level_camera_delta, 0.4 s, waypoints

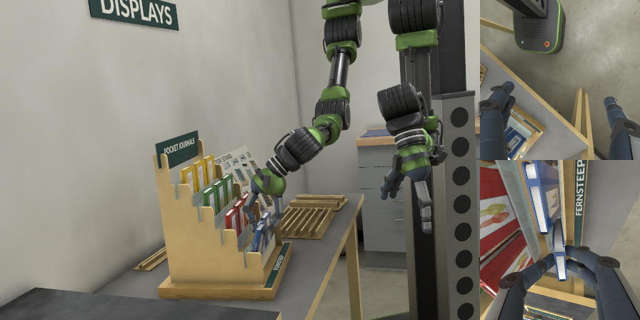R 14 349 1059, -28 93 -22, 94 23 -25, 9, tips 0 -13 145, 12 13 147, -12 14 146. L 337 298 925, -5 97 26, 19 26 -95, 126, tips 0 75 145, 12 -74 147, -12 -74 147. Base. Camera 504, -2 16 99, 99 11 0

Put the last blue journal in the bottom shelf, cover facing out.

R482514497507501500491t500511495i500491497m500492497 L500500500 B500500500
